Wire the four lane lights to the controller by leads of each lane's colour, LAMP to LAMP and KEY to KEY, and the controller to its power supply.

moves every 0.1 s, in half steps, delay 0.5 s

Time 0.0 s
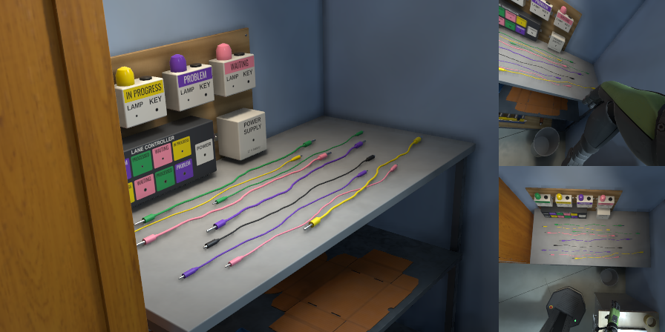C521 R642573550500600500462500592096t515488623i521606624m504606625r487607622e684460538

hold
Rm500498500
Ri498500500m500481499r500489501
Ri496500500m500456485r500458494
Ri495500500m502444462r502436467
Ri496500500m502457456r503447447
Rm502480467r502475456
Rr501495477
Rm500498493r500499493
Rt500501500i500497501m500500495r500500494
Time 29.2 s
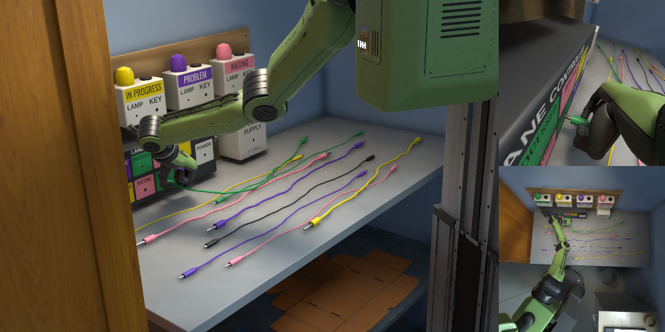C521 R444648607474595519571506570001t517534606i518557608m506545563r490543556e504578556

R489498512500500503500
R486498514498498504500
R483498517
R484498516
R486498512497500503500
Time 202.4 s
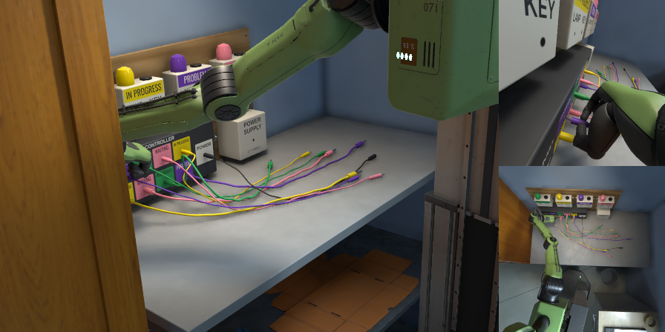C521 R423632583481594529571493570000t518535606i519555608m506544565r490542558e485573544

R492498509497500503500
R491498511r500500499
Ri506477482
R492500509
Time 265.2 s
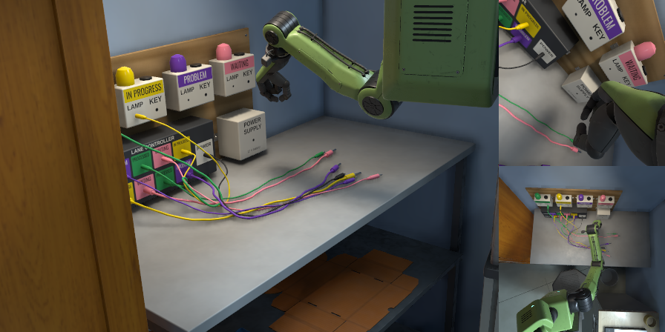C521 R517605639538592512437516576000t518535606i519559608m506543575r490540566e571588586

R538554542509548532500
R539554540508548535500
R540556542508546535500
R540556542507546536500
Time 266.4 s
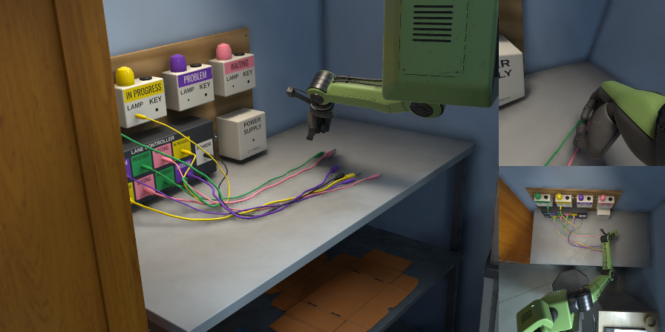C521 R538641665476596513537496593000t518535606i519559608m506543575r490540566e597590587

R505502503
R500498500
hold
R500502500
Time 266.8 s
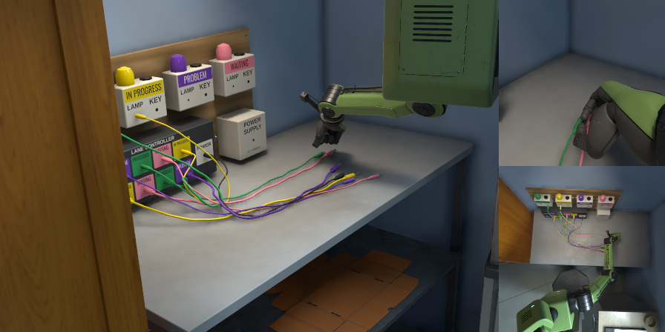C521 R543649672461589522556504583000t518535606i519559608m506543575r490540566e598589587

R500518500497498500500
R497534500496498501500
R499536498
R500526500498498501500
R500518500498498501500
R498514501
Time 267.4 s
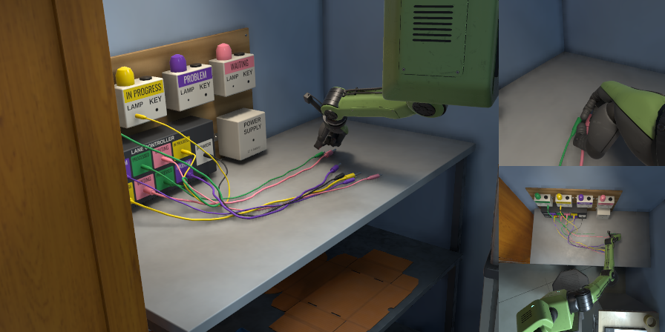C521 R544650673459588523558506581000t518535606i519559608m506543575r490540566e599589587

R494514505
R488514510497500500500i499501500
R483514514496500501500m500501500
R483516511
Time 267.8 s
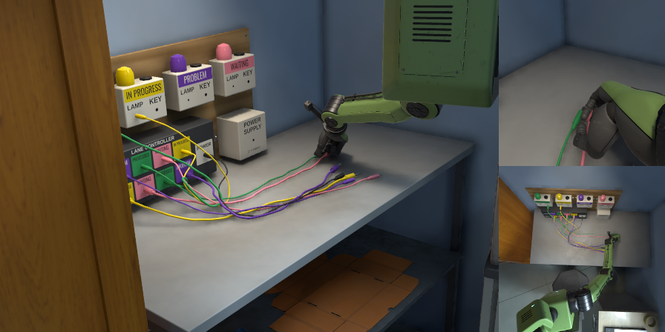C521 R544656673458588521557508582000t518535606i519559608m506543575r490540566e595590587

R483516511m500502501
R485518510497500503500
R485518510m500501502
R485518507i499503503
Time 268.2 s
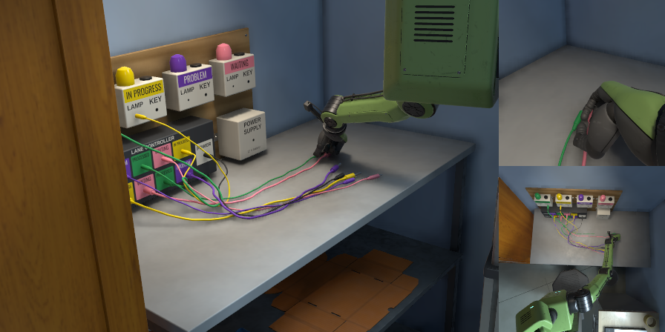C521 R543656673458588520556508582000t518535606i519558608m506543574r490540566e592589588

R487516506496498501500
R487516506i498504505
R488516505i498504505m500500499
R488512505i499502502
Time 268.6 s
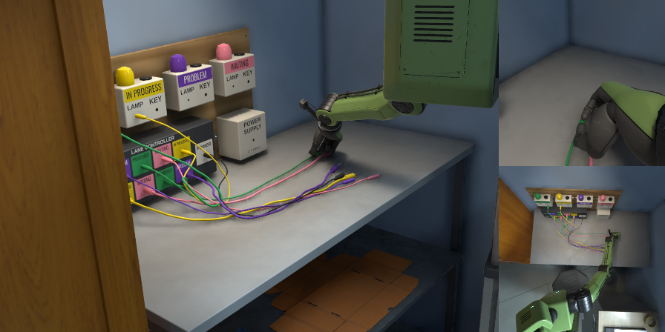C521 R540656676457588519556509582000t518535607i519558606m506543573r490540566e587588589

R491502502i500499499
R493490501501502502500i501498498m500499500
R497476500503502500500
R500466497503502497500i500499499
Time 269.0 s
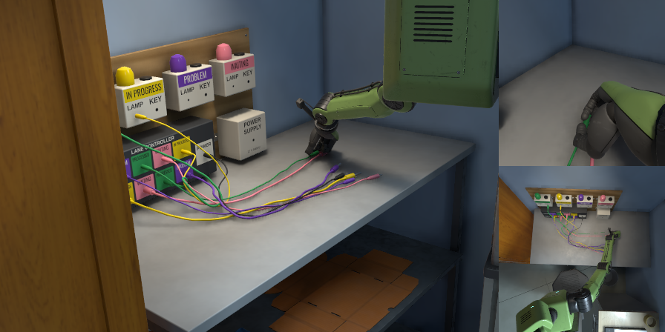C521 R538656679457588518555510583001t518535607i518559608m506544575r490540566e583586591

R499456496503502497500
R496452501503502497500
R495468504
hold
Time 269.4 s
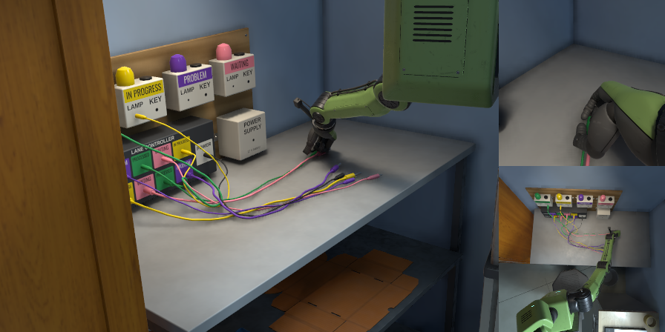C521 R536656679457588518556511582001t518535607i518560609m506544574r490540566e582586591

hold
hold
R534494497501502492500t500495500i500505500
R570488496502504480500t499491502i499508500
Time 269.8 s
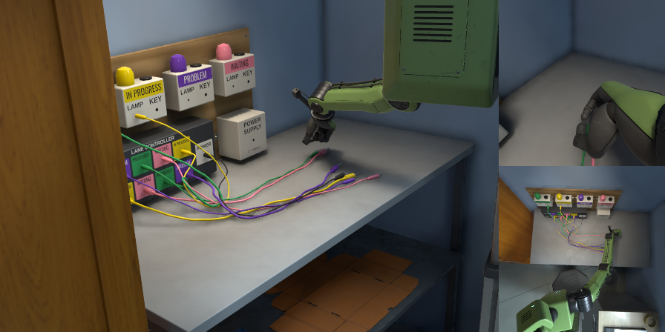C521 R536647679459589521557508582001t518535607i518559608m506543574r490540566e586586591

R598482496501504473500
R613480494501504467500t499495500
R627476493503502463500
R634474492505498459500
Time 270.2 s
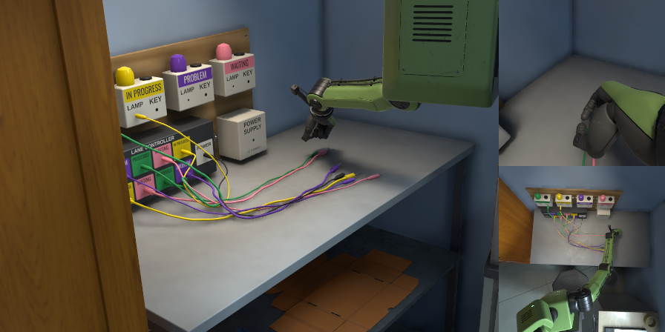C521 R536646680459589521557507582001t518535607i518559608m506543574r490540566e587586591

R639474491505494456500
R641474491505490454500
R641472494505486454500
R638472494505484454500
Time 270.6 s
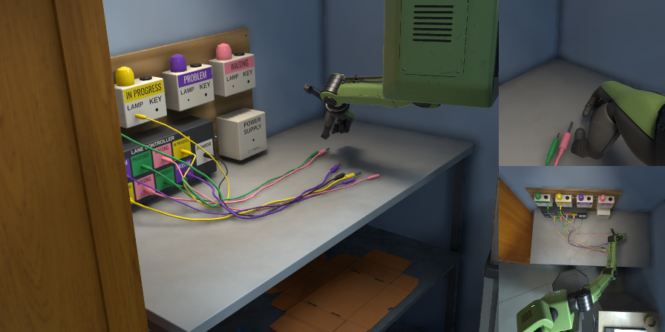C521 R555642679476594523560496580012t517527608i517566608m506543574r490540566e600585592

R634472492505480456500
R629474491504478458500
R614476493502480462500
R598480496500482466500
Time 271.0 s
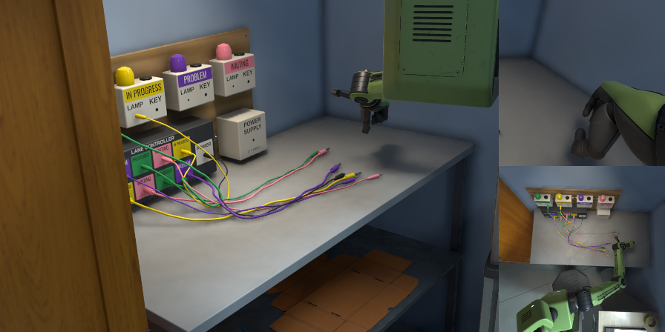C521 R586637677506596527552474581013t517527607i517567608m506543574r490540566e621577593

R578484497498484473500
R561488495498486478500
R545494494497488484500
R529498494497492490500
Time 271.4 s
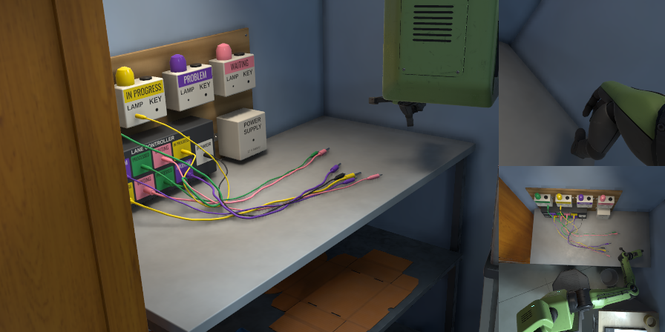C521 R615631676531589534528457586013t517527607i517567608m506543574r490540566e638557596

R515500496498496494500
hold
R502500499
hold
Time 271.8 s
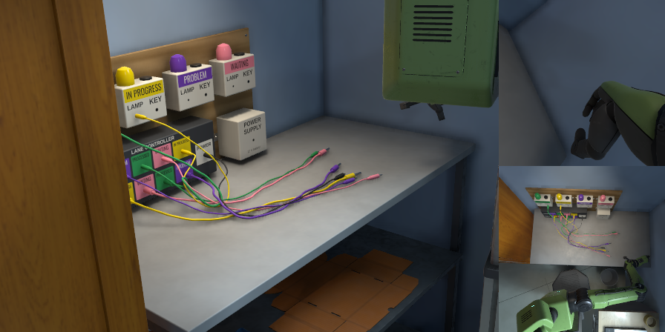C521 R633627676544581539508453588013t517527607i517567608m506543574r490540566e638539602

hold
hold
B500500503
B500500512
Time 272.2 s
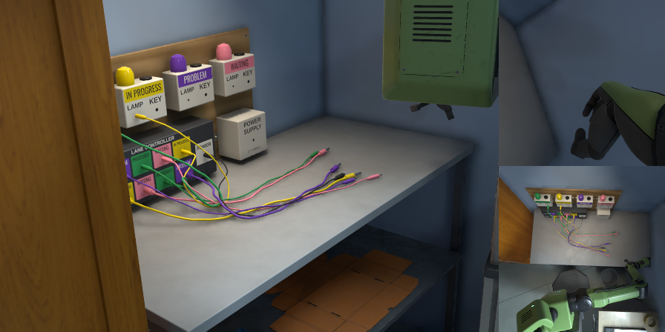C521 R637627675546579540502454589013t517527607i517567608m506543574r490540566e634534605

B500500526
R496498501 B500500540
B500500552
B500500561
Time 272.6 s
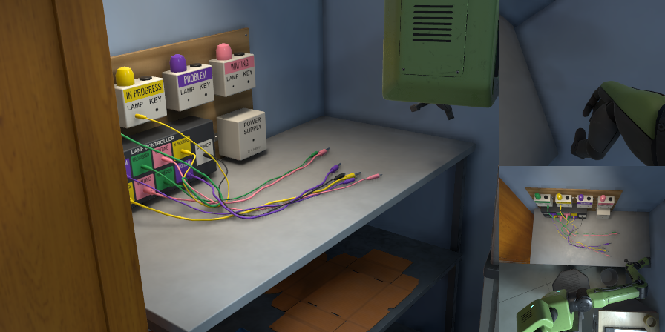C521 R637627675546579540502454589013t517527607i517567608m506543574r490540566e635535605

R497500500 B500500569
B500500574
B500500577
B500500577
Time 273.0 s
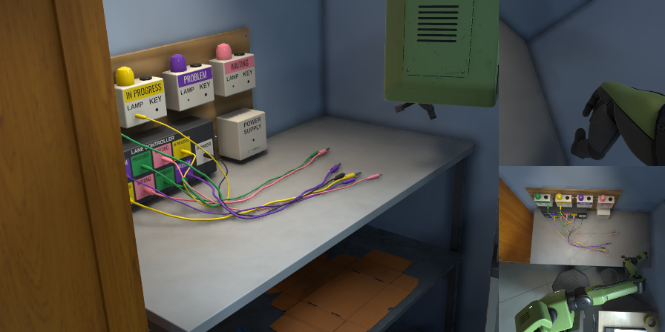C521 R621626679542579544494454589013t517527607i517567608m506543574r490540566e627535608

R499498498 B500500575
B500500570
B500500563
R502500499 B500500554
